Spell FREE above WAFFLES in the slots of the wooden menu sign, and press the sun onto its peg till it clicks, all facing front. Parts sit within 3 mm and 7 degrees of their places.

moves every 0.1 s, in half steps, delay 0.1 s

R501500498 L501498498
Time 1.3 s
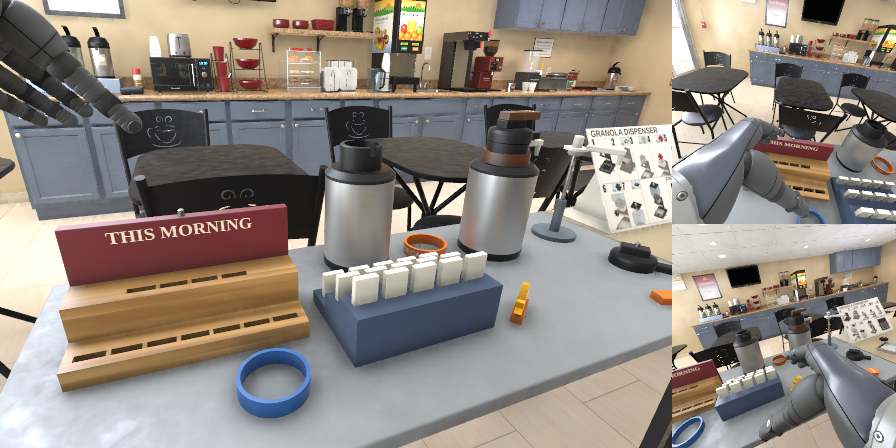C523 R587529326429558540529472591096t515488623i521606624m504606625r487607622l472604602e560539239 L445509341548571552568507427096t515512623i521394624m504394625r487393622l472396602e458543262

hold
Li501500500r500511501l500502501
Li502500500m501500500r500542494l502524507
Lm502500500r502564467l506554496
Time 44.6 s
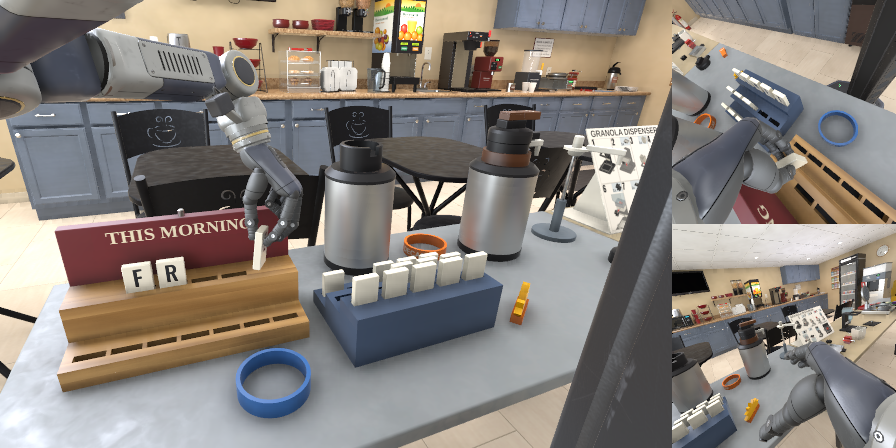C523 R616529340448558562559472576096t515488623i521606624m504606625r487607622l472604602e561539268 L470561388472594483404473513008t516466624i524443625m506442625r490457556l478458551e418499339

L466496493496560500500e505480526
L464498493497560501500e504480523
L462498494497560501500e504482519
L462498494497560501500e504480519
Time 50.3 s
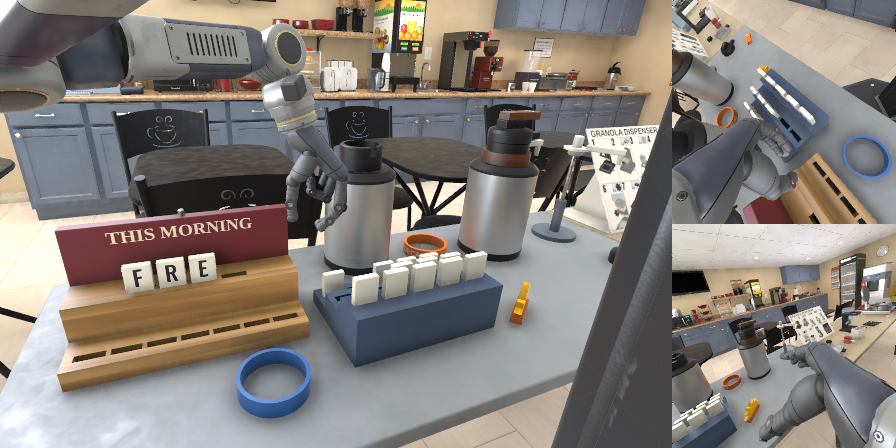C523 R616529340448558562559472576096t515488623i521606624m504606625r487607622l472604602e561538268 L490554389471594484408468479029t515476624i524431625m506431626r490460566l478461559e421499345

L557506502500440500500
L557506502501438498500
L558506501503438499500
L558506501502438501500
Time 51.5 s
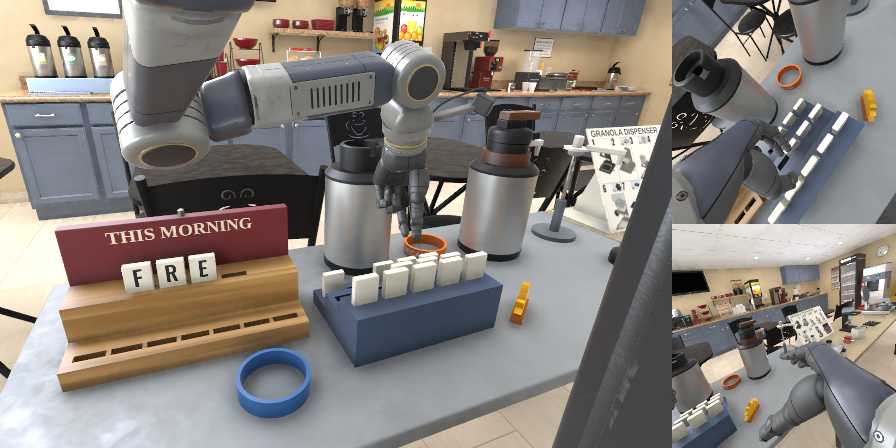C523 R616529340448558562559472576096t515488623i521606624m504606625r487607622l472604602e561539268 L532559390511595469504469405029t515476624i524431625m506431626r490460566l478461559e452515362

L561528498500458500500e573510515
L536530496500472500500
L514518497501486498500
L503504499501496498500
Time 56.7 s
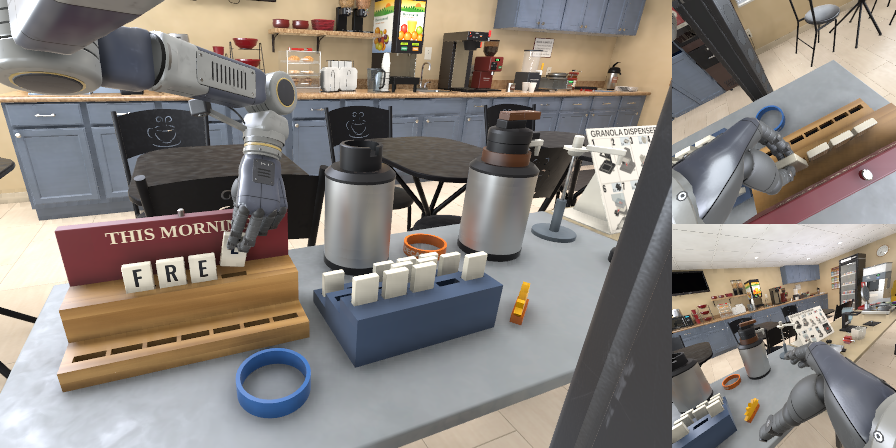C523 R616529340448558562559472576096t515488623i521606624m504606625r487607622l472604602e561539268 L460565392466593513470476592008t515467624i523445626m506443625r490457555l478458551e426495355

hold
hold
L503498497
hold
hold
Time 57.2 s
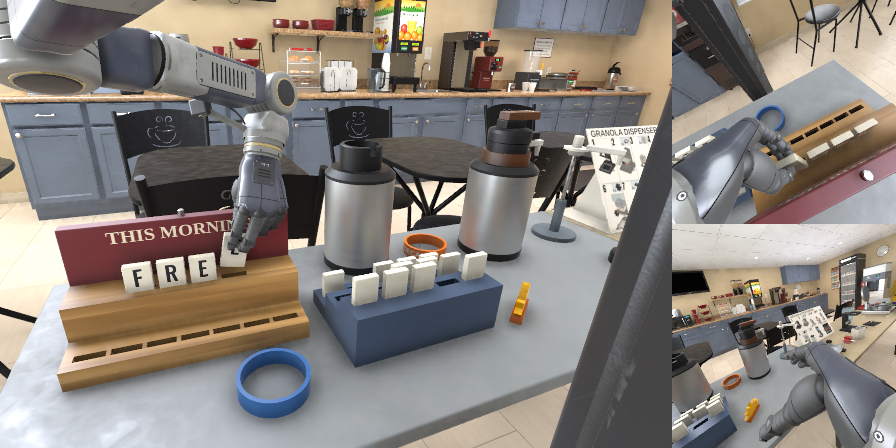C523 R616529340448558562559472576096t515488623i521606624m504606625r487607622l472604602e561539268 L460565391466593513470476592008t515467624i523445626m506443625r490457555l478458551e426495355

hold
L501502496491492495500
L501506496484486492500
L501508498487490495500
L501506498
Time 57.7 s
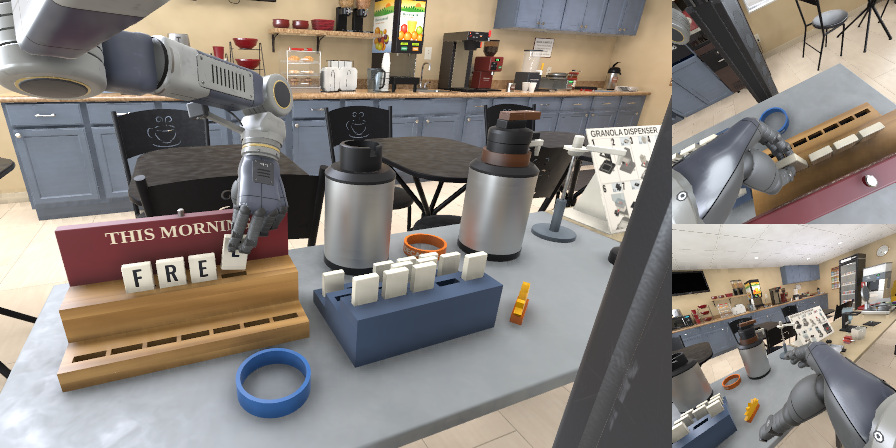C523 R616529340448558562559472576096t515488623i521606624m504606625r487607622l472604602e561539268 L460566391469595506464483592008t515467624i523445626m506443625r490457555l478458551e427496355

L501506496
L501506496
L501506498
L503504499
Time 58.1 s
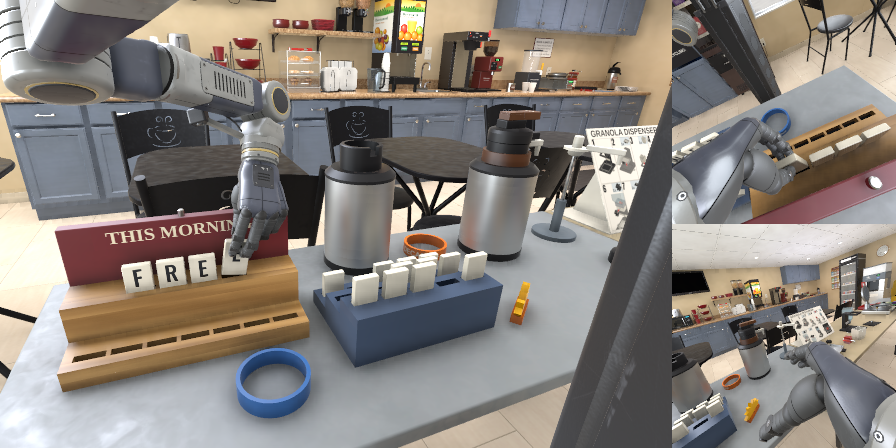C523 R616529340448558562559472576096t515488623i521606624m504606625r487607622l472604602e561539268 L460568391469595503462485591008t515467624i523445626m506443625r490457555l478458551e428497356

L504502500
L504502500
L503502499502502494500
L497504497504502489500
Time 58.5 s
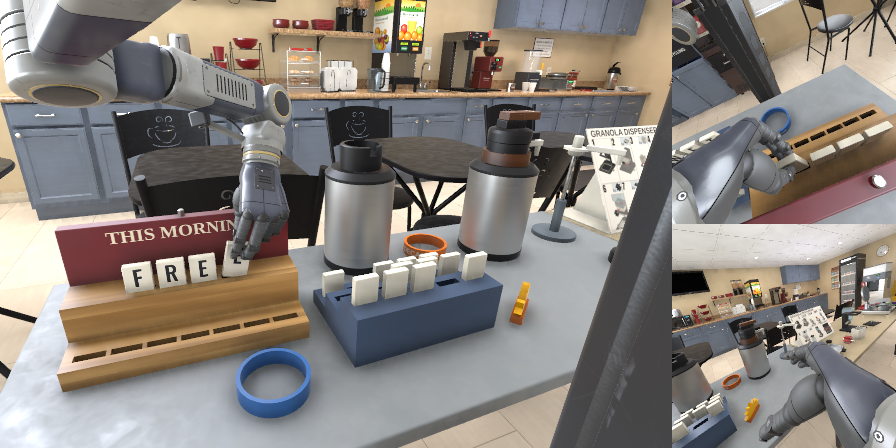C523 R616529340448558562559472576096t515488623i521606624m504606625r487607622l472604602e561539268 L461569391469595503462485591008t515467624i523445626m506443625r490457555l478458551e429498356

L491506496506500485500
L487506495505500481500t502491498m499506497
L487508495503502482500
L491510496501502485500
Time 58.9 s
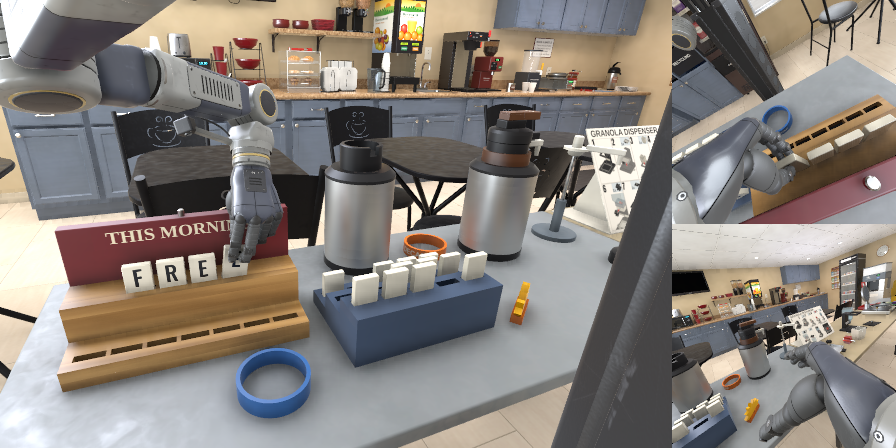C523 R616529340448558562559472576096t515488623i521606624m504606625r487607622l472604602e561539268 L459570391480598507462486591008t515467624i523445626m506443625r490457555l478458551e425499351

L496510499498500493500
L497508501495500496500
L500502500496500499500
hold
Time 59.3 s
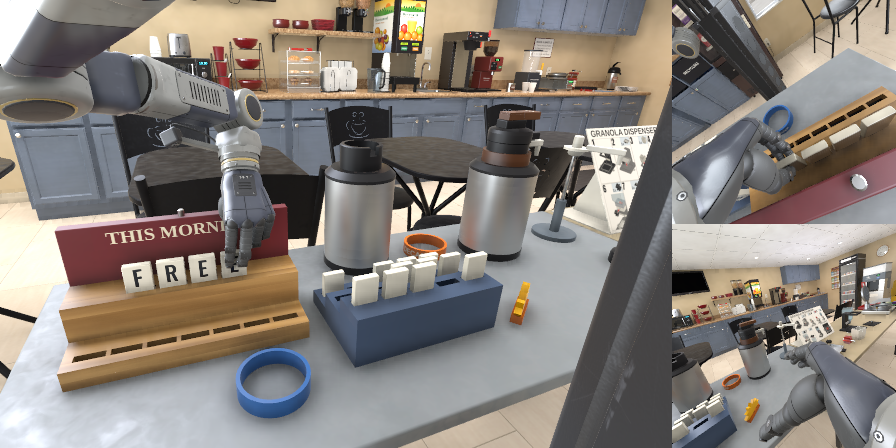C523 R616529340448558562559472576096t515488623i521606624m504606625r487607622l472604602e561539268 L458573391487599505461490592008t515467624i523445626m506444625r490457555l478458551e425501350

hold
L501502498t501492498i499504498m500503498
L501502498502500501500t500497499i500502499m500501499
L502500494513500505500t500501500i500499500m500499500e488496487
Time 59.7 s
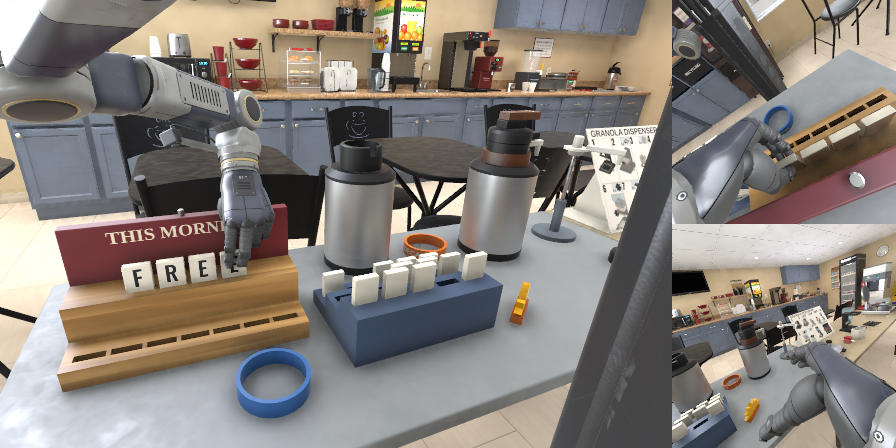C523 R616529340448558562559472576096t515488623i521606624m504606625r487607622l472604602e561539268 L458573391487599505461490592008t515467624i523445625m506444625r490457555l478458551e425501350

L503496493524500509500t500502500i500498500m500498500
L502484494519500507500t500503500i500496500m500496500
L501466498507498503500t500504500i500495500m500496500
L503442499502490501500t500508500i500488500m500489500r500502504l501502503
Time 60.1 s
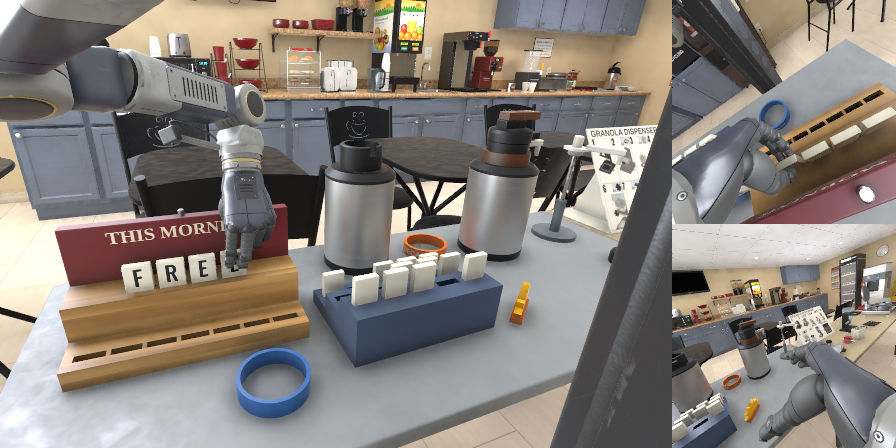C523 R616529340448558562559472576096t515488623i521606624m504606625r487607622l472604602e561539268 L458572390482597517462478590012t515470624i523443625m506442625r490457555l478458551e422500346

L509426499500478500500t500505500m500491501l501503504e487472499
L524428499499462502500r500502507l500502504e490474503
L540440496499448502500l501502503
L553460495499442502500r500500503l501502503
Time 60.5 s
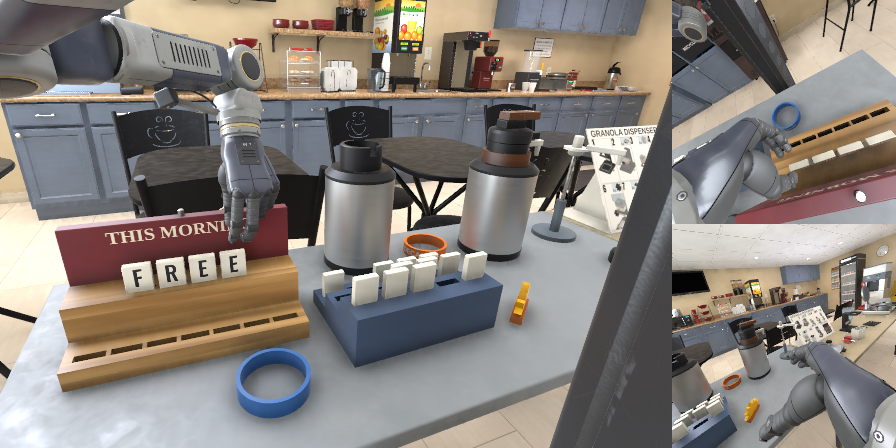C523 R616529340448558562559472576096t515488623i521606624m504606625r487607622l472604602e561538268 L460558391479597514448477582029t515476624i523431625m506432625r490459560l478460555e419495345

L557478496499440502500r500500502l501501503
L557490496499440502500r500500502
L555496495501440503500r500500502e504516495
L551502496501440503500r500500502l500499501e503514493
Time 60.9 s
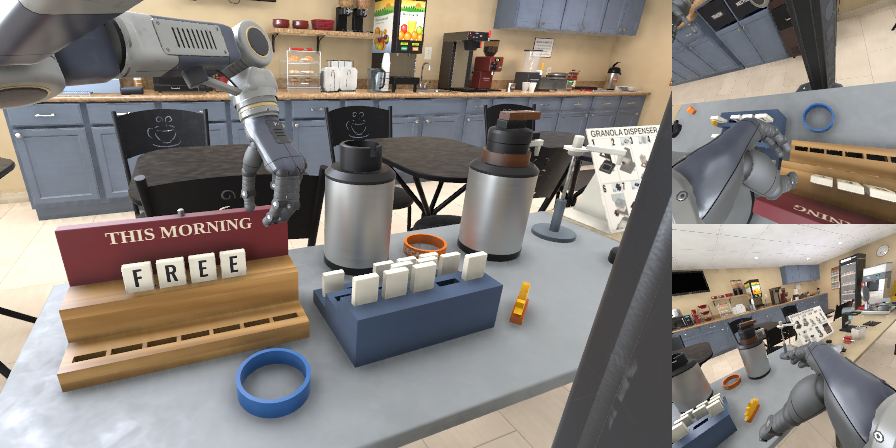C523 R616529340448558562559472576096t515488623i521606624m504606625r487607622l472604602e561539268 L472552390474596503418476551030t515476624i523431625m506431625r490459564l479462558e420498345

L548504497499440502500e504518491
L548506497497440501500r500501501l500499501e505520491
L546506496499442502500l500500501e504522489
L545506496500442500500e504520489
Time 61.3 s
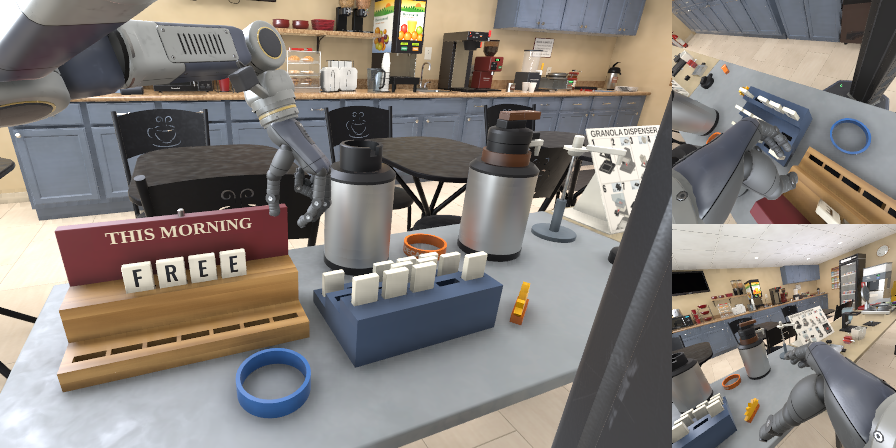C523 R616529340448558562559472576096t515488623i521606624m504606625r487607622l472604602e561538268 L483553389474596489404475510030t515476624i523431625m506431625r490459566l479461559e421501343

L545506496500440500500
L544506497499440502500
L544506497497440501500
L545506496498440499500
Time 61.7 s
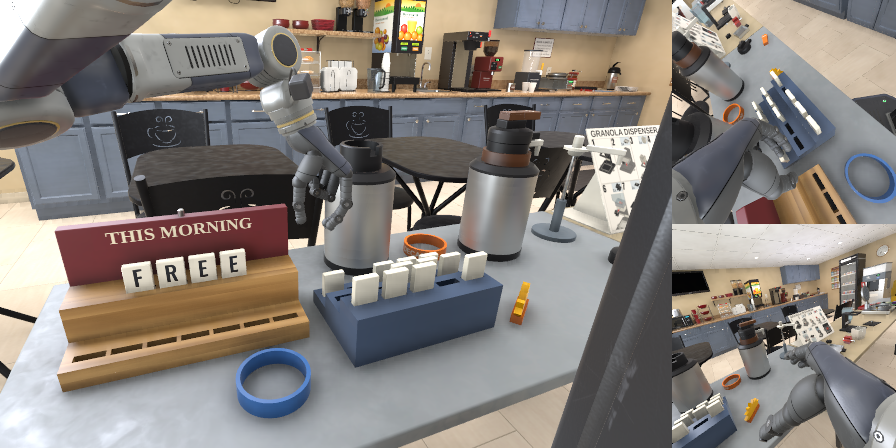C523 R616529340448558562559472576096t515488623i521606624m504606625r487607622l472604602e561539268 L493554388480596478409474467030t515476624i523431625m506431625r490460566l478461560e423506341

L545504496498440499500
L543504495498440499500
L543506495498440499500e521522506
L545506496498440499500
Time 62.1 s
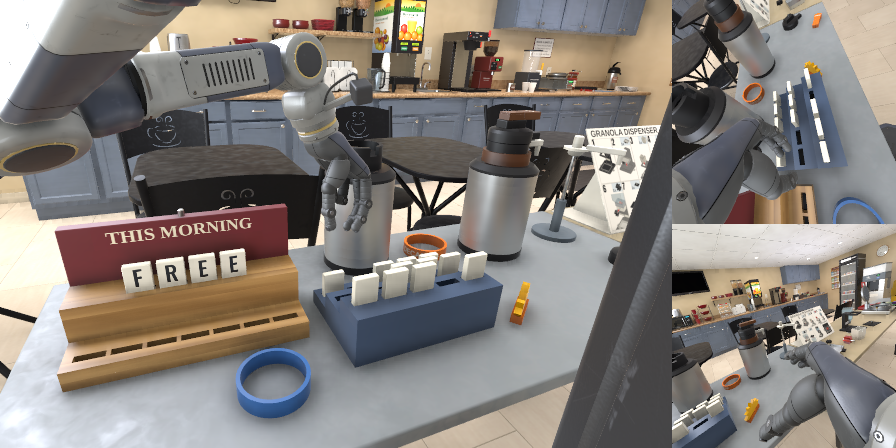C523 R616529340448558562559472576096t515488623i521606624m504606625r487607622l472604602e561539268 L503555388493595470433473431030t515476624i523431625m506431625r490460566l478461560e426512341

L547506494498440499500
L548506493498440499500
L550506493498440499500
L552508494498440499500
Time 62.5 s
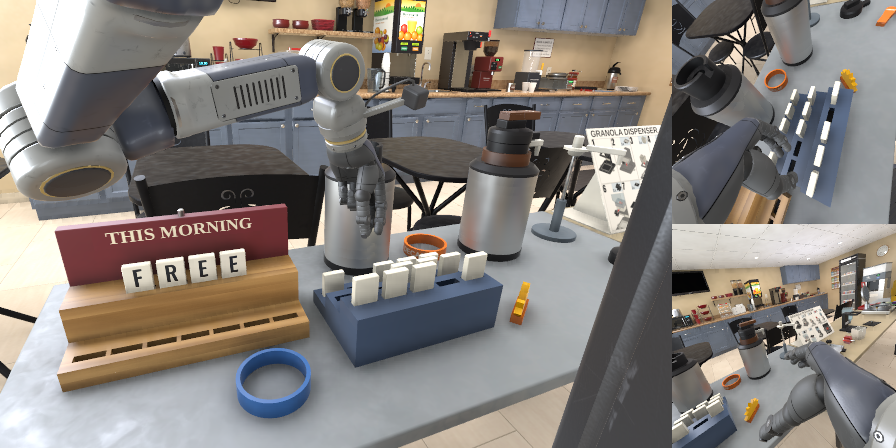C523 R616529340448558562559472576096t515488623i521606624m504606625r487607622l472604602e561539268 L514557387507594468470472409030t515476624i523431625m506431625r490460566l478461560e434518343

L554510493500440500500e562530524
L559514492501442498500e568528524
L561520491499444497500e572528519
L548528493499452497500e561524508
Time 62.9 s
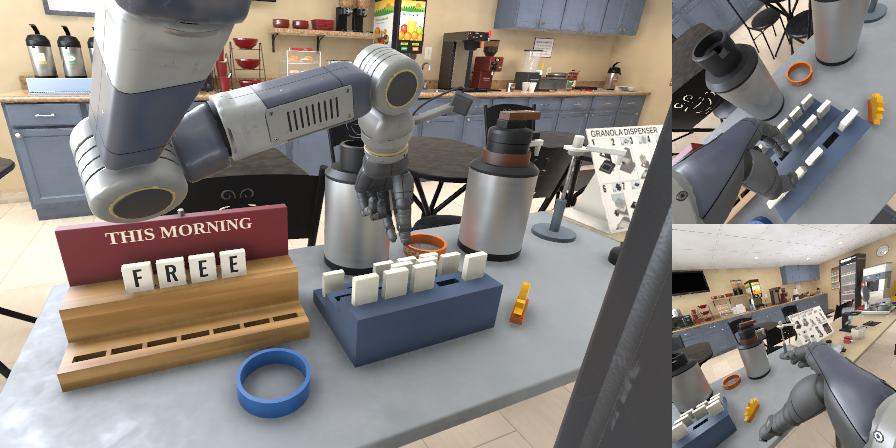C523 R616529340448558562559472576096t515488623i521606624m504606625r487607622l472604602e561539268 L526560386521594474512471405030t515476624i523431625m506431625r490460566l478461560e447525348

L530530494500466500500
L515520495500482500500
hold
hold
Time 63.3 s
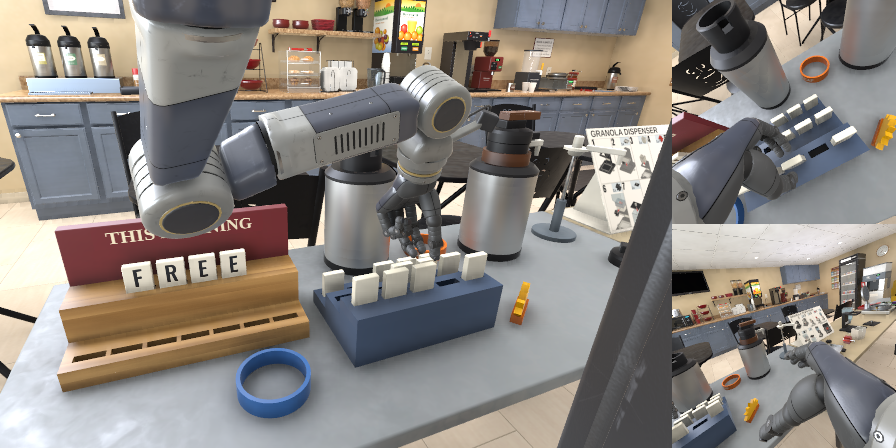C523 R616529340448558562559472576096t515488623i521606624m504606625r487607622l472604602e561539268 L534565385528594480536470412030t515476624i523431625m506431625r490460566l478461560e457530349

hold
hold
hold
L500516500t500495500i500505500m500505500
L500532500
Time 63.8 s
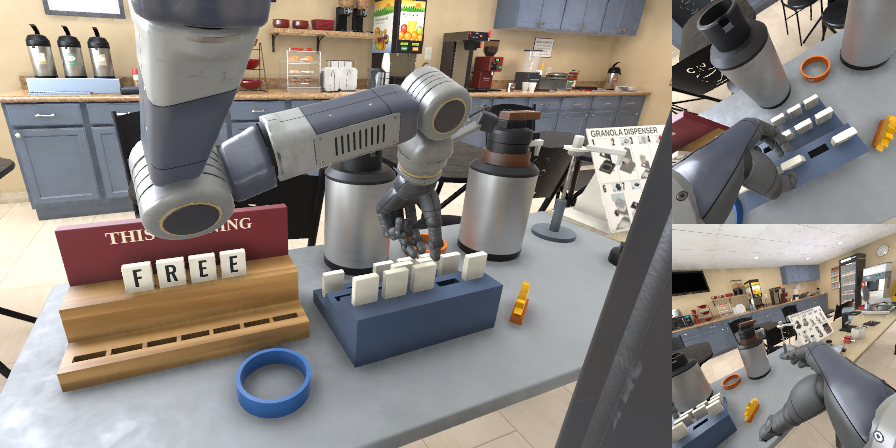C523 R616529340448558562559472576096t515488623i521606624m504606625r487607622l472604602e561539268 L534565385528594480536470412030t515476624i523431625m506431625r490460566l478461560e457530348

L499536497i500505500m500505500
L498530499t500496500i500505500m500506500
L499520497t500496500i500505500m500505500
L499510497i500505500m500506500
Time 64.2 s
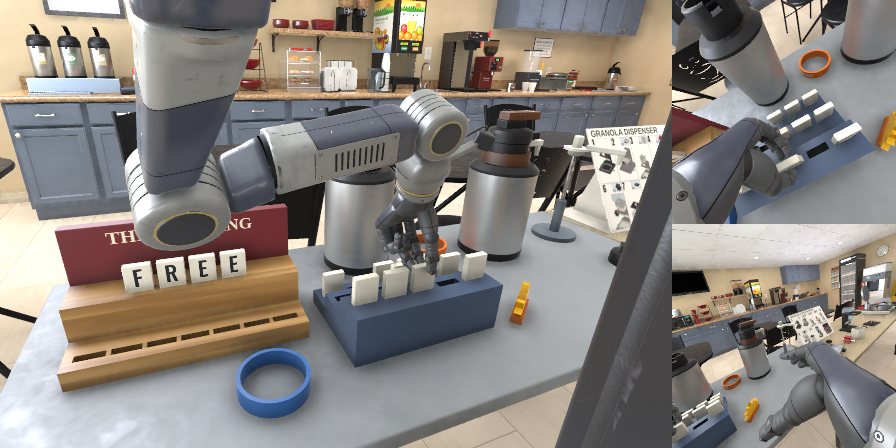C523 R616529340448558562559472576096t515488623i521606624m504606625r487607622l472604602e561539268 L534572385528594480536470412019t515471624i523436625m506437626r490460566l478461560e457532345

Lt500496500i500505500m500506500
Lt500498500i500505500m500501500
Lt500501500i500505500
hold
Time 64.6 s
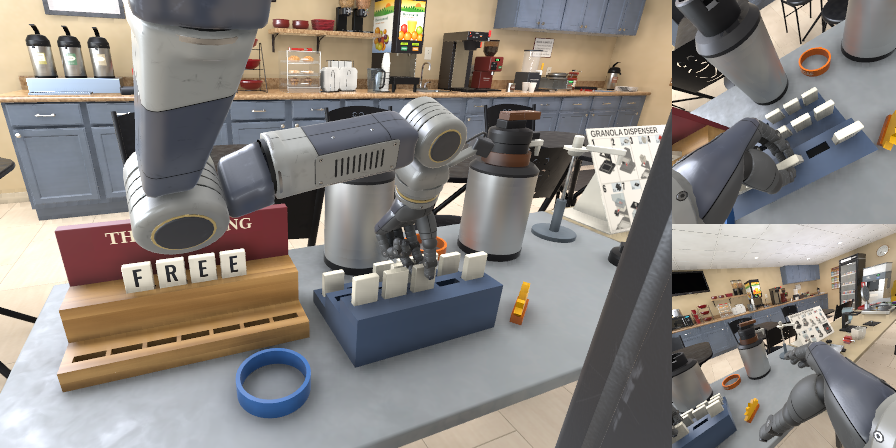C523 R616529340448558562559472576096t515488623i521606624m504606625r487607622l472604602e561539268 L534574385528594480536470412011t515469625i524442626m506442626r490460566l478461560e457532345

L501490498t500494498i500502499m500505498
L501476498t501488497i499503498m500507498r500499498l501499498e498492512
L501454498501502498500t501485496i499504498m500507497r500500497e497486520
L499436497501508498500l501500497e497482525
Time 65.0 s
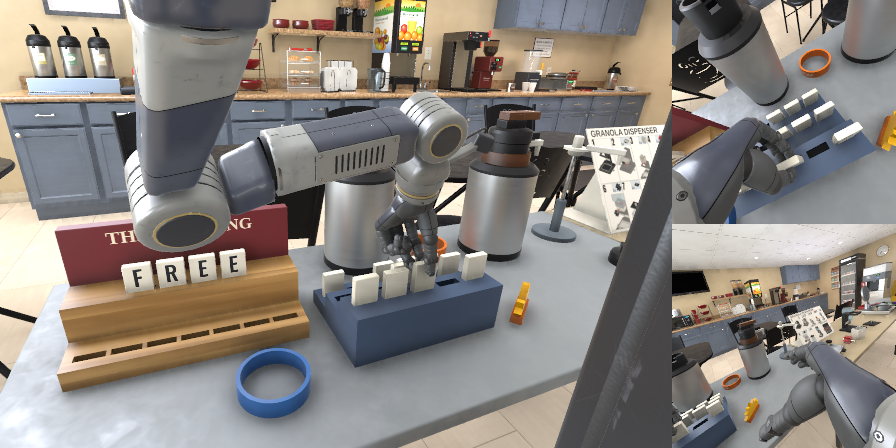C523 R616529340448558562559472576096t515488623i521606624m504606625r487607622l472604602e561539268 L534571385528594480536470412010t515469624i524444625m506443626r490460566l479461559e457531346

L491418496501522498500t501489497i499505498r500500497l501500497e487474529
L479410494501538498500i499506498m500507497r500500497e470466527
L450428490501548498500r500500497l500500498
L423458483501554498500r500500497l500500498
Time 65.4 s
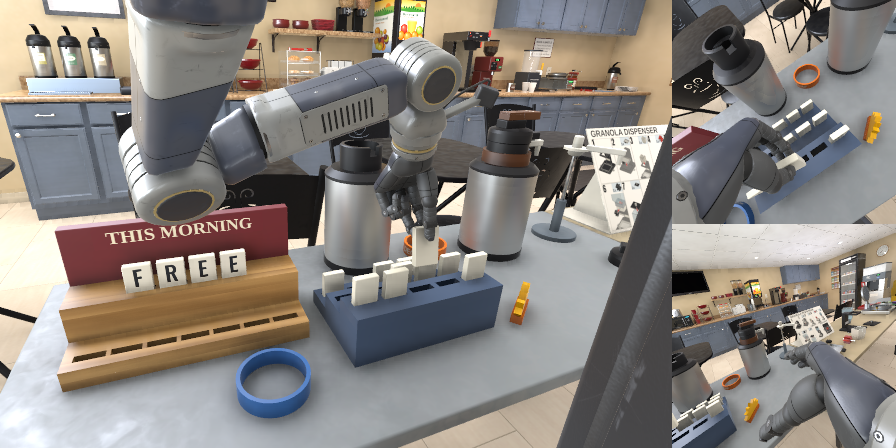C523 R616529340447558562559472576096t515488623i521606624m504606625r487607622l472604602e561539268 L532555385526594476521470407008t515467624i524443625m506443626r490460562l479460556e453526351

L412486477501558496500
L412506477501562496500r500499497l500499498e410482421
L416516479499562497500e422474425
L422518481499560497500e436470433
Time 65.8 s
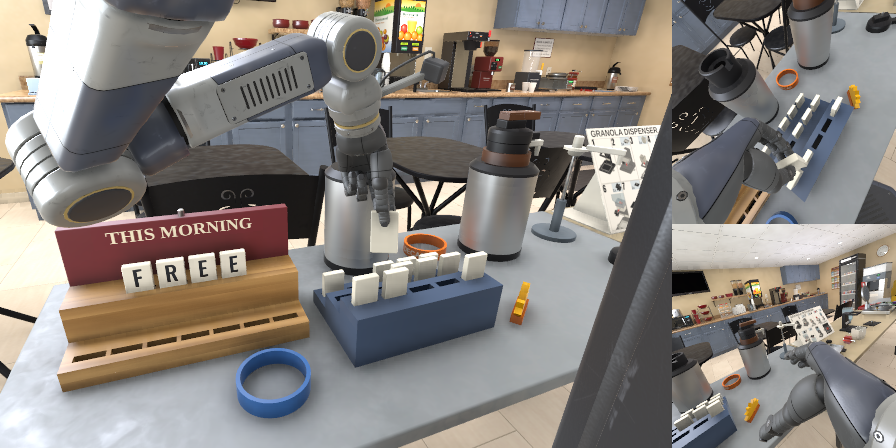C523 R616529340448558562559472576096t515488623i521606624m504606625r487607622l472604602e561539268 L514550380516593468479472406008t516467624i524444625m507443626r490460559l479460553e434522338

L427518483500560496500r499499498l500499498
L427518483499562497500
L430518482499562497500
L432518481499560497500m499507497r500498499
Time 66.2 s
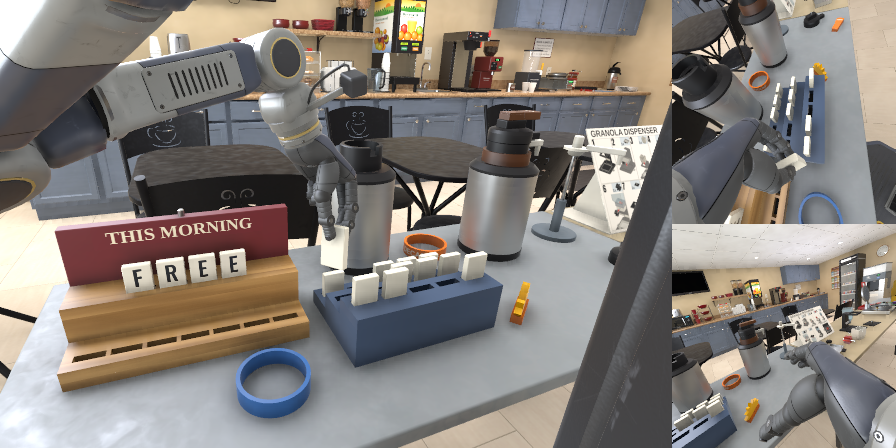C523 R616529340448558562559472576096t515488623i521606624m504606625r487607622l472604602e561538268 L497554376502593463439472426008t516467624i524444625m507443626r490459556l478459551e423515325

L432516481499560497500
L432516481497562497500
L434516481497562497500
L434516481498562499500
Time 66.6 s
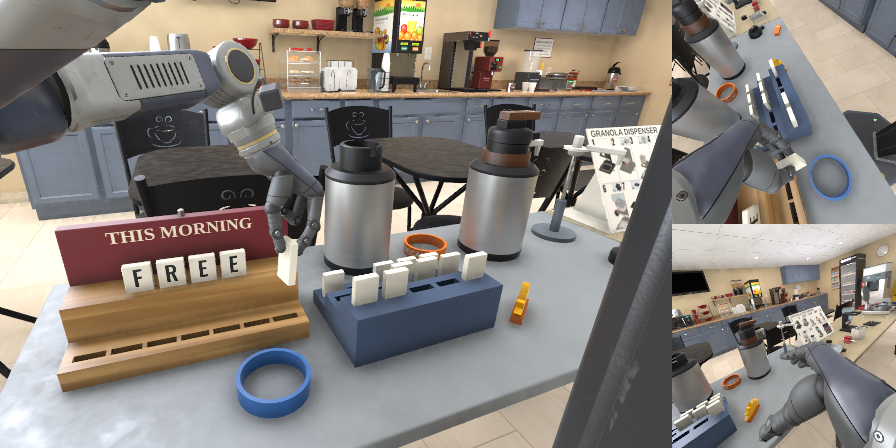C523 R616529340448558562559472576096t515488623i521606624m504606625r487607622l472604602e561538268 L481558373488593464412473461008t516467624i524444625m507444626r490457556l478459551e418510321

L432516481498562499500
L432516481496560499500e488474510
L433518479496560499500e487472512
L431518478496562499500
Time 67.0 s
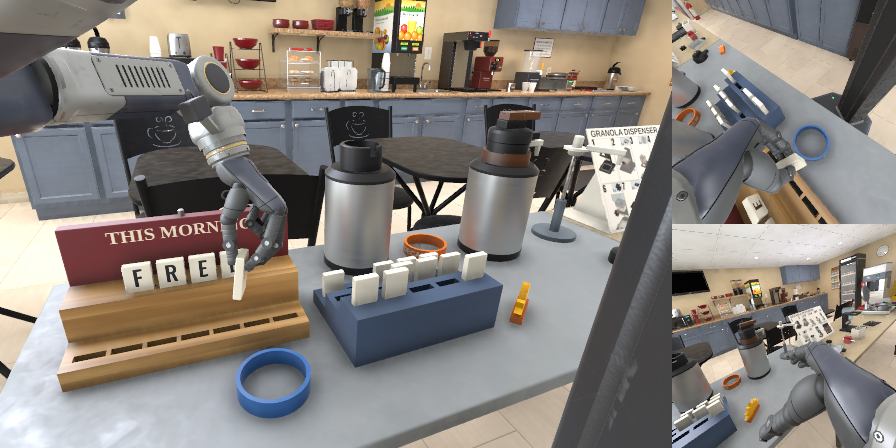C523 R616529340448558562559472576096t515488623i521606624m504606625r487607622l472604602e561538268 L466562369474592472403474505008t516467624i524444625m507444626r490457556l478459551e415505323

L427518478497562501500
L425518478497560501500
L421518476497560501500
L418520475496560500500e487468495
